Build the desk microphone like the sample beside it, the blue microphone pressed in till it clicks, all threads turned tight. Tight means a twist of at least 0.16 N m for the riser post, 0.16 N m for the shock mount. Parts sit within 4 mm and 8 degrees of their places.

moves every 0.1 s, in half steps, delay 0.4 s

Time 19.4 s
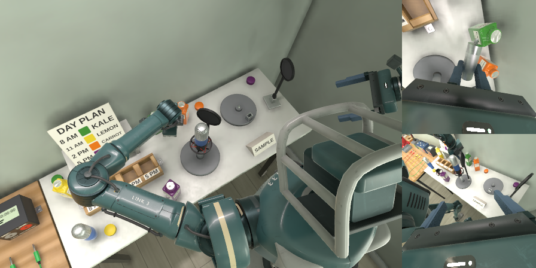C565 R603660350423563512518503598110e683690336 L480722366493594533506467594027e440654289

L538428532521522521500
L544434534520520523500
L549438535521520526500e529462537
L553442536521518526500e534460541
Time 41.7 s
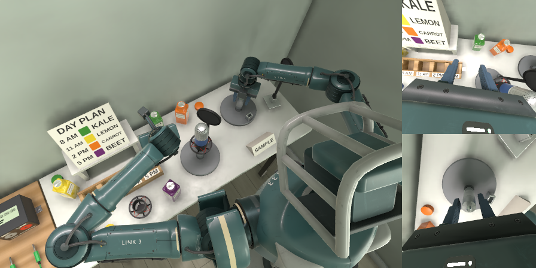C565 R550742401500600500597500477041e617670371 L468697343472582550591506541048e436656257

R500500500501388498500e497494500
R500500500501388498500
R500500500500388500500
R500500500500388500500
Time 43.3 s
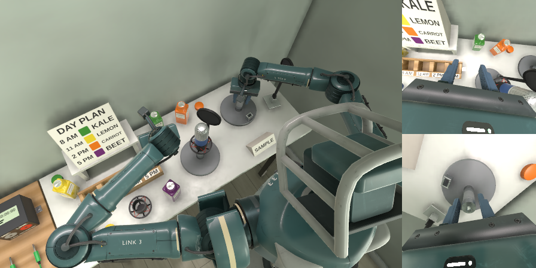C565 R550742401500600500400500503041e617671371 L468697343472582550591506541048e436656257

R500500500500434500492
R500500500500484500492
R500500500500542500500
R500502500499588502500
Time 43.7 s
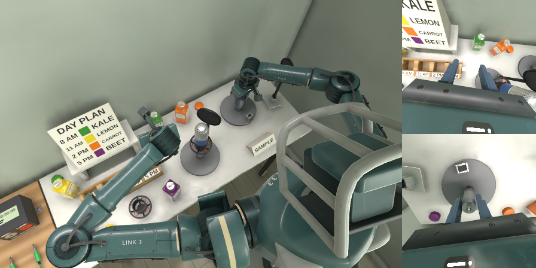C565 R550742401500600500430500428029e617671371 L468697343472582550591506541048e436656257

R500502500499610502492
R500502500499614502500
R500502500499612502500
R500502500499612502500
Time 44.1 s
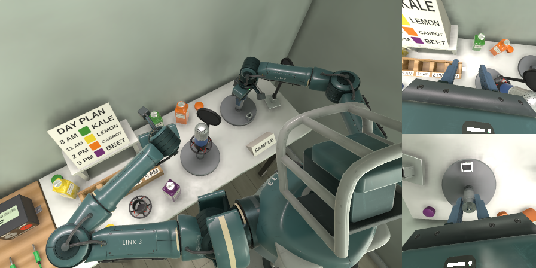C565 R550742401500600500428500430027e617671371 L468697343472582550591506541048e436656257

R500502500499612502500
R500502500499612502500
R500502500499612502500e500492500
R500500500499614502500
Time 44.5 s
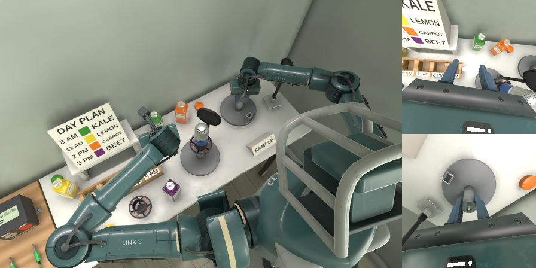C565 R550742401500600500400500506027e617671371 L468697343472582550591506541048e436656257

R500500500499612502500
R500500500500612503500
R501500498500614503500
R501500498500614503500
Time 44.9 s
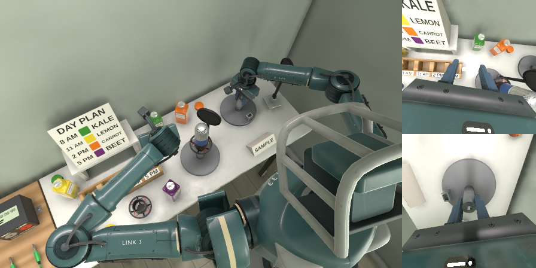C565 R550743401501600500438500578027e616671371 L468697343472582550591506541048e436656257

R501500498499612502500
R501500498499612502500
R501500498499612502500
R501500498499612502500
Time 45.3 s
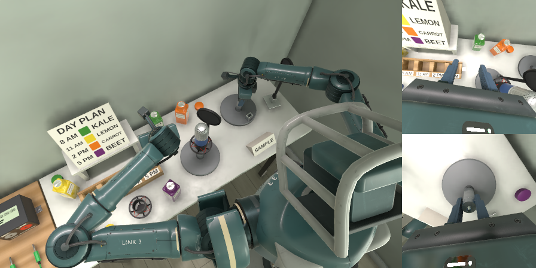C565 R550743401500600500517500599027e617670371 L468697343472582550591506541048e436656257

R501500498499612502500
R501500498499612502500
R500500497499614502500
R500500497499614502500
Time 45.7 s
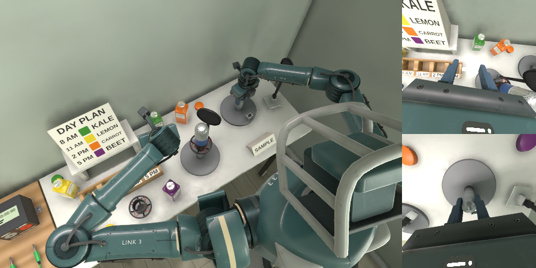C565 R550743401500600500584500554027e617670371 L468697343472582550591506541048e436656257

R500500497499612502500
R500500497499612502500
R498500499499612502500e500496500
R498500499500612503500
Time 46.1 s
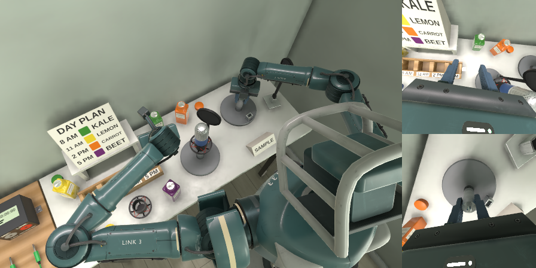C565 R550743401501600500596499473027e617670371 L468697343472582550591506541048e436656257

R498500499500612503500
R498500499500604503500
R498500499500566503500
R498500499500524503500
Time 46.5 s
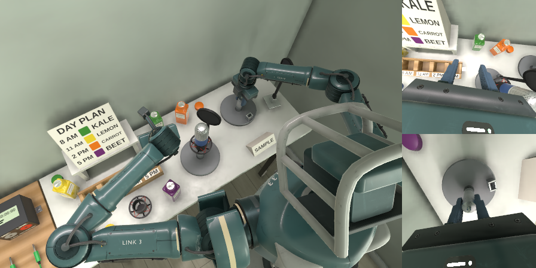C565 R550743401501600500545500411027e616670371 L468697343472582550591506541048e436656257

hold
hold
R498500499502456501514
R498500499502414501500
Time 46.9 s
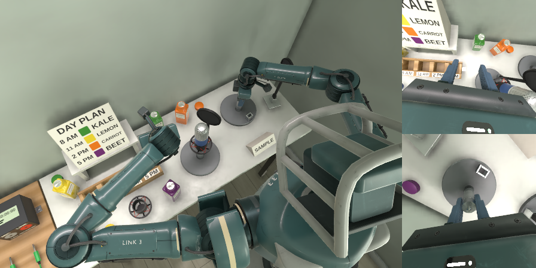C565 R550743401501600500486500401027e616669371 L468697343472582550591506541048e436656257

R498500499502396501500
R502500501500394500500
R502500501500394500500
R500500500502396501500
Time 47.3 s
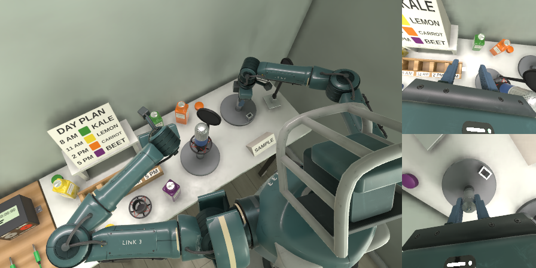C565 R550743401500600500516500401035e616670371 L468697343472582550591506541048e436656257

R500500500502396501500e503494500
R499500502501396498500
R499500502501396498500
R500502500500394500500
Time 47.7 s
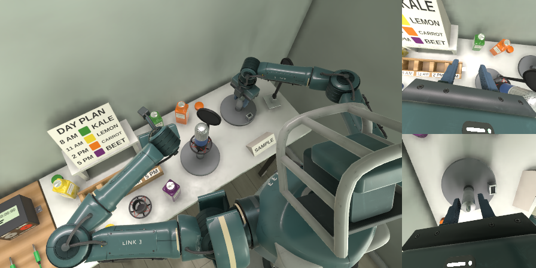C565 R550743401500600500575500434041e617670371 L468697343472582550591506541048e436656257

R502500501500396500500
R502500501502396501500
R500500500502394501500
R500500500500394500500
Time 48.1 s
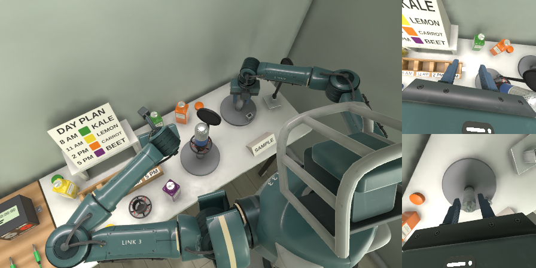C565 R550743401500600500599500516041e617670371 L468697343472582550591506541048e436656257

R500500500501396498500
R498500499501396498500
R500500497500394500500
R500500500500394500500
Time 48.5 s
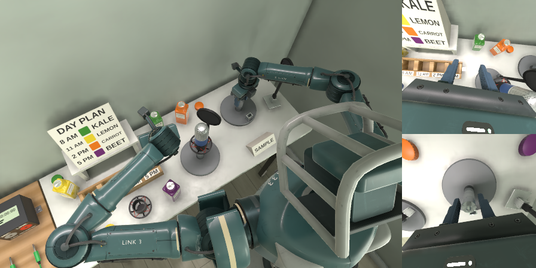C565 R550743401500600500567500575041e617670371 L468697343472582550591506541048e436656257

R502500501500396500500
R500500500500396500500
R500500500500396500500
R500500500502396501500
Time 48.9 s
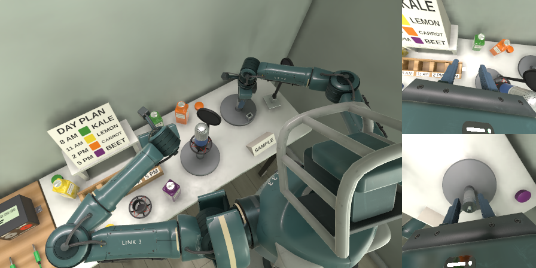C565 R550743401500600500485500599041e617671371 L468697343472582550591506541048e436656257

R500500500502396501500
R500500500501396498500
R500500500501394498500
R500500500500394500500
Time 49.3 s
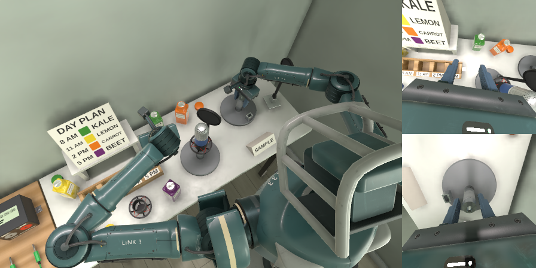C565 R550743401500600500426500567041e617671371 L468697343472582550591506541048e436656257

R500500500500396500500
R500500500500396500492
R500500500500396500500
R500500500500402500500
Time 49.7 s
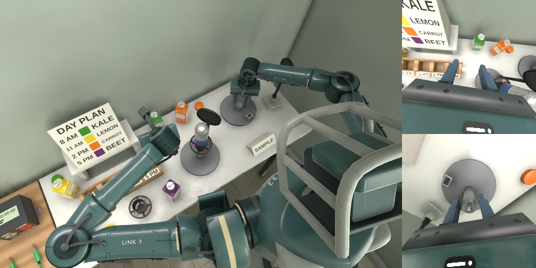C565 R550743401500600500401500486041e617672371 L468697343472582550591506541048e436656257

R500500500500438500492
R500500500500484500500e500492500
R498500499500542500492
R498500499500588500500
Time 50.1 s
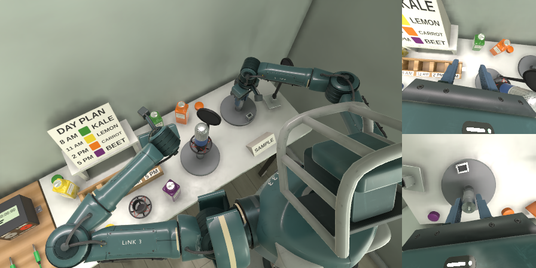C565 R550743401500600500431500428033e617672371 L468697343472582550591506541048e436656257

R500500500500610500492
R500500500500612500500
R500500500500612500500
R500500500500614500500
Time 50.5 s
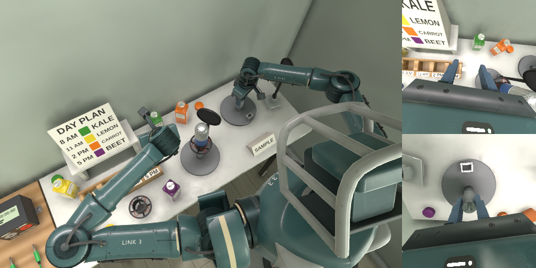C565 R550743401500600500421500438027e617671371 L468697343472582550591506541048e436656257

R500500500499612502500
R500500500499612502500
R500500500499612502500
R500500500499612502500
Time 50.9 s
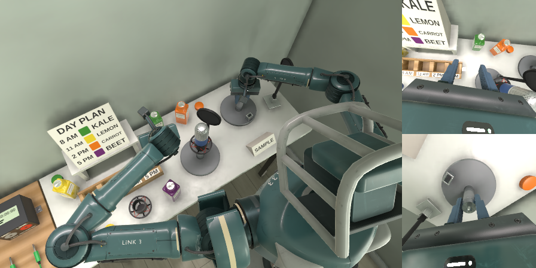C565 R550743401500600500400500507027e617671371 L468697343472582550591506541048e436656257

R500500500499612502500e503494500
R500500500499614502500
R501500498499614502500
R501500498499612502500
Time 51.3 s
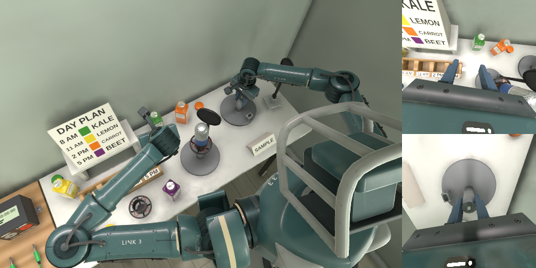C565 R550743401501600500446500584027e617671371 L468697343472582550591506541048e436656257

R501500498499612502500
R501500498499612502500
R501500498499612502500
R501500498499614502500
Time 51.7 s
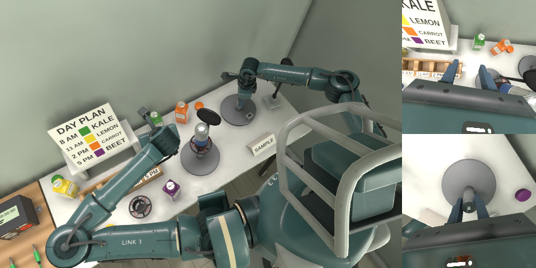C565 R550743401501600500517500599027e616671371 L468697343472582550591506541048e436656257

R501500498499614502500
R500500497499612502500
R500500497499612502500e503490500
R500500497500612503500
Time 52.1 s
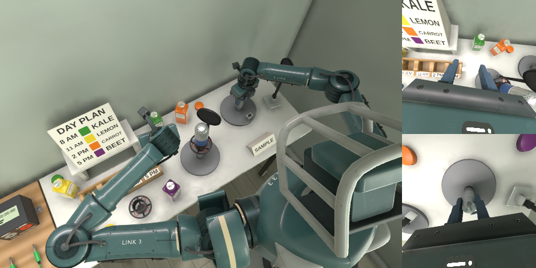C565 R550743401501600500584499554027e616671371 L468697343472582550591506541048e436656257

R500500497500612503500
R500500497499612502500
R498500499499612502500
R498500499500612503500
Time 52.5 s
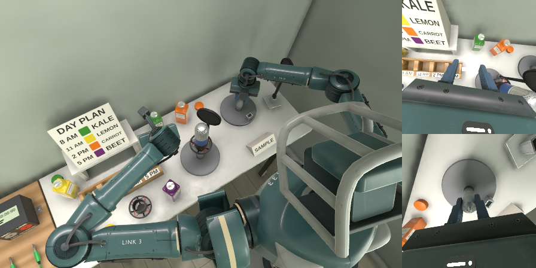C565 R550743401501600500593499463027e616669371 L468697343472582550591506541048e436656257

R498500499500612503500
R498500499500604503500
R498500499500566503500
hold
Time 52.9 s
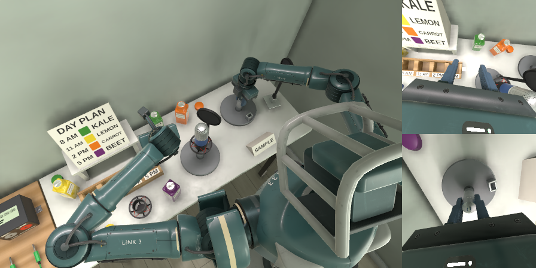C565 R550743401501600500535500406027e616669371 L468697343472582550591506541048e436656257

hold
hold
R498500499502454501514
R498500499502406501500
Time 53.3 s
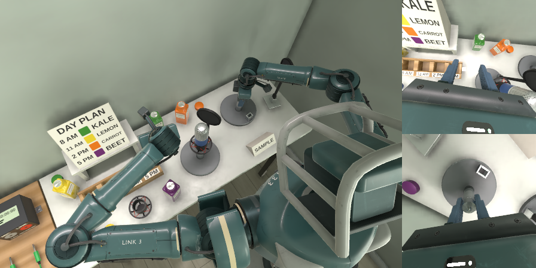C565 R550743401501600500486500401027e616669371 L468697343472582550591506541048e436656257

R500500500502388501500
R500500503500388500500
R502500501500388500500
R500500500500388500500
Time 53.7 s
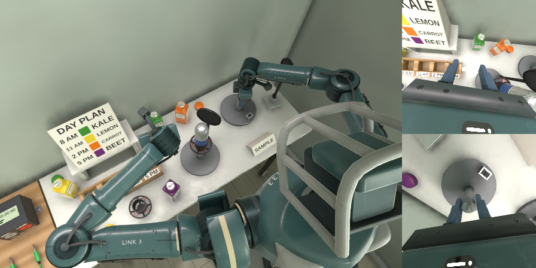C565 R550743401500600500509500400035e616669371 L468697343472582550591506541048e436656257

R500500500502388501500
R500500500502388501500
R500502500501388498500
R500502500501388498500
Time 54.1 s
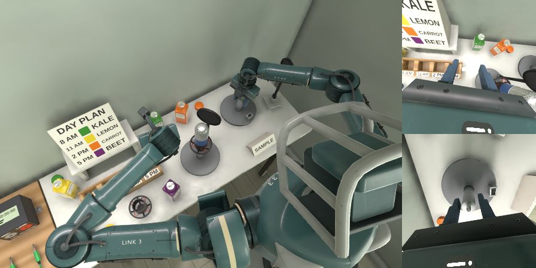C565 R550743401500600500580500440041e617670371 L468697343472582550591506541048e436656257

R500500500500388500500
R500498500500388500500
R500500500500388500500
R500500500502388501500
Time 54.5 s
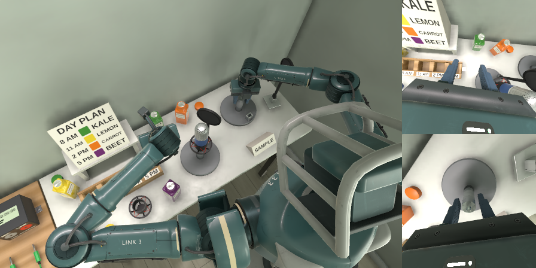C565 R550743401500600500598500519041e617671371 L468697343472582550591506541048e436656257

R500500500502388501500
R500500500501388498500
R500500500501388498500
R500500500500388500500
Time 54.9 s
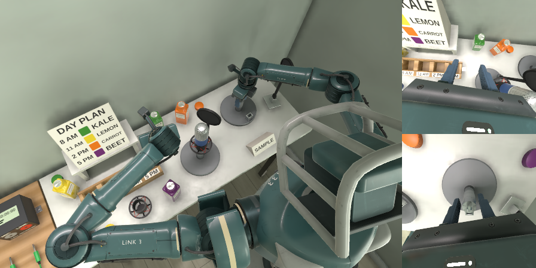C565 R550743401500600500543500590041e617671371 L468697343472582550591506541048e436656257

R502500501500388500500e503494500
R502500501500388500500
R500500500500388500500
R498500499500388500500
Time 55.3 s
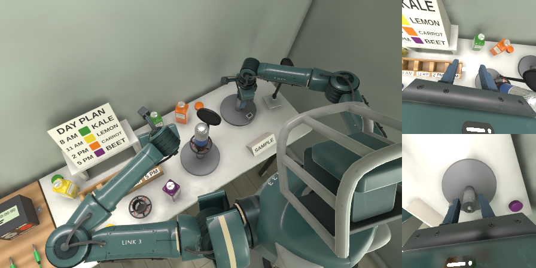C565 R550743401500600500461500592041e617672371 L468697343472582550591506541048e436656257

R500500500502388501500
R500500500503388500500
R500500500501388498500
R500500500501388498492
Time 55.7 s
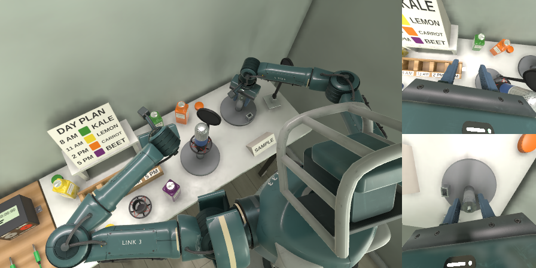C565 R550743401500600500410500543041e617671371 L468697343472582550591506541048e436656257

R500500500500388500500
R500500500500396500500
R500500500500436500492
R500500500500482500500
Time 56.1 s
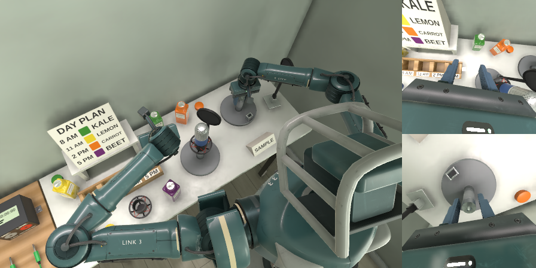C565 R550743401500600500408500462041e617671371 L468697343472582550591506541048e436656257

R500500500500538500492
R500500500500582500500
R500500500500600500492
R500500500499602502500e499494502
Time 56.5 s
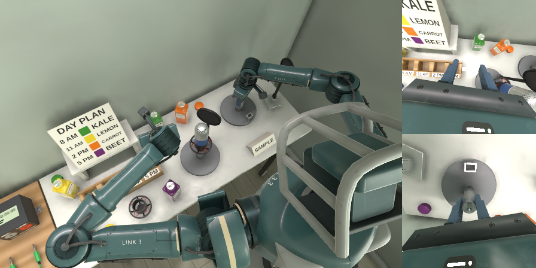C565 R550743401500600500445500417027e617672371 L468697343472582550591506541048e436656257

R500500500499602502500
R500500500499602502500
R500500500499602502500
R500500500499604502500
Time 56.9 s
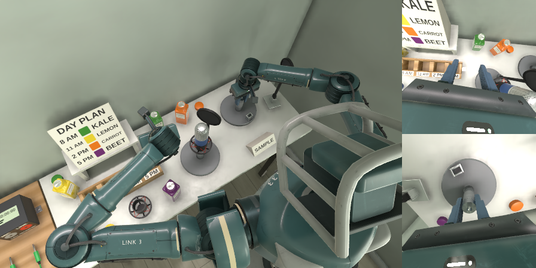C565 R550743401500600500408500461027e617672371 L468697343472582550591506541048e436656257

R500500500499604502500
R500500500499602502500 L500500500
R500500500499602502500
R500500500499602502500
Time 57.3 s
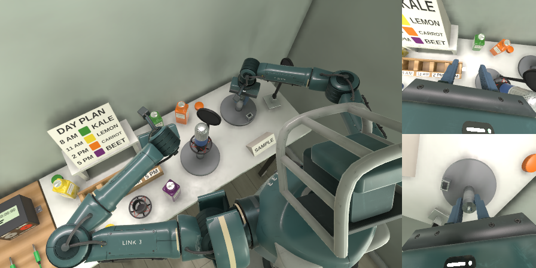C565 R550743401501600501406500535027e617671371 L468697343472582550591506541048e436656257

R501500498500602503500
R501500498500602503500
R501500498499602502500
R501500498499604502500
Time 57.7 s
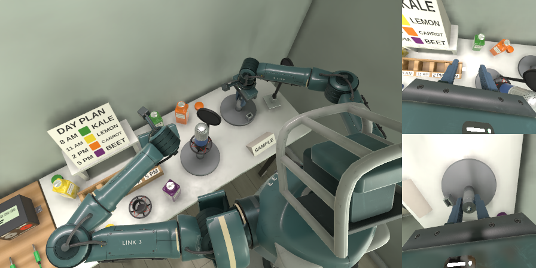C565 R550743401501600500457500590027e616671371 L468697343472582550591506541048e436656257

R501500498499602502500
R501500498499602502500e506492499
R501500498499604502500
R501500498499604502500
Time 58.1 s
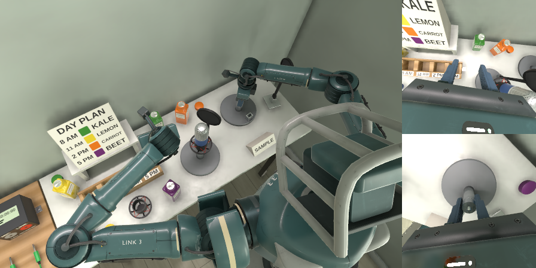C565 R550743401501600500531500595027e616671371 L468697343472582550591506541048e436656257

R501500498499602502500
R500500497499600502500
R500500497499586502500
R500500500500568500500
